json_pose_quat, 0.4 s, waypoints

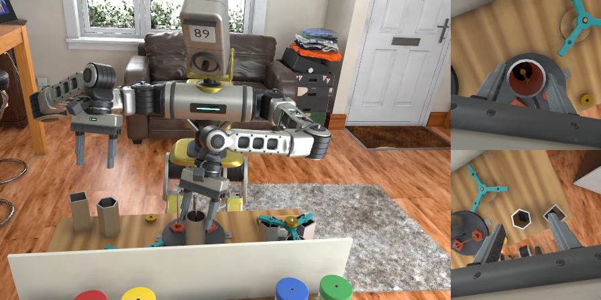R 436 -271 218, 34 -4 -94, -12 -99 0, 66. L 500 -16 99, 32 -17 -93, -46 -89 0, 59. Base. Camera 1234 11 675, -89 4 -45, 2 100 6
{"right": {"position": [0.436, -0.271, 0.218], "rotation": [0.011, 0.983, -0.061, 0.172], "gripper": 0.066}, "left": {"position": [0.500, -0.016, 0.099], "rotation": [0.045, 0.954, -0.234, 0.180], "gripper": 0.059}, "base": [0.000, 0.000, 0.000]}

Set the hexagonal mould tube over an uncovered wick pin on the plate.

{"right": {"position": [0.430, -0.267, 0.221]}, "left": {"position": [0.500, -0.016, 0.108]}}
